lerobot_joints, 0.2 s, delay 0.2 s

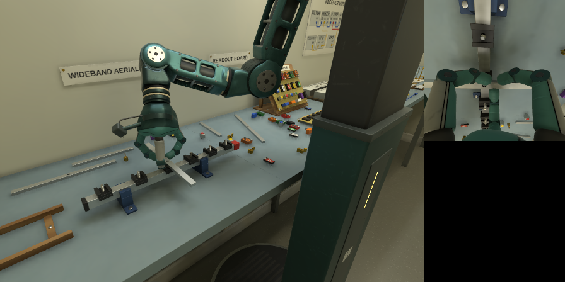R joints -64 8 99 37 -103 100, 187 337 61, 8 -1 -100, 89 -45 8, 16, tips 0 -14 133, 12 7 133, -17 10 135. Torso joints 799. Base. Camera -291 555 368, 71 -56 -44, -62 -78 0
{"j1.pos": -63.7, "j2.pos": 8.4, "j3.pos": 99.2, "j4.pos": 36.7, "j5.pos": -103.0, "j6.pos": 100.0, "grip.pos": 11, "thumb_x.pos": 0.0, "thumb_y.pos": -14.3, "thumb_z.pos": 133.4, "index_x.pos": 12.2, "index_y.pos": 7.1, "index_z.pos": 133.4, "middle_x.pos": -17.2, "middle_y.pos": 10.0, "middle_z.pos": 135.3, "t1.pos": 798.7, "forward.pos": 0.0, "left.pos": 0.0, "turn_left.pos": 0.0}

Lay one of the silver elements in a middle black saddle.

{"j1.pos": -63.8, "j2.pos": 8.0, "j3.pos": 98.9, "j4.pos": 36.5, "j5.pos": -101.5, "j6.pos": 100.3, "grip.pos": 1, "thumb_x.pos": 0.0, "thumb_y.pos": -12.2, "thumb_z.pos": 131.7, "index_x.pos": 5.3, "index_y.pos": 3.4, "index_z.pos": 128.2, "middle_x.pos": -6.6, "middle_y.pos": 3.9, "middle_z.pos": 129.1, "t1.pos": 798.7, "forward.pos": 0.0, "left.pos": 0.0, "turn_left.pos": 0.0}
